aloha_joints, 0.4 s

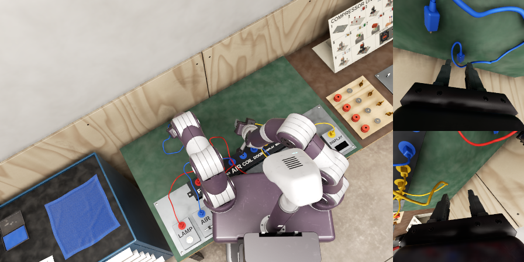R joints -53 15 24 120 62 -27 2, 380 84 207, 63 17 -76, 14 94 32, 45. L joints 26 22 66 76 23 -19 -11, 452 417 46, 44 36 -82, -64 77 0, 35. Torso joints 794. Base. Camera -220 128 1554, 39 11 -91, 0 -99 -12
[0.461, 0.383, 1.156, 1.322, 0.407, -0.339, -0.190, 0.37, -0.919, 0.258, 0.423, 2.102, 1.076, -0.467, 0.028, 0.48, 0.794, 0.000, 0.000, 0.000]

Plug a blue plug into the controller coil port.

[0.441, 0.468, 1.066, 1.331, 0.619, -0.359, -0.276, 0.31, -0.920, 0.258, 0.423, 2.102, 1.076, -0.467, 0.028, 0.48, 0.794, 0.000, 0.000, 0.000]
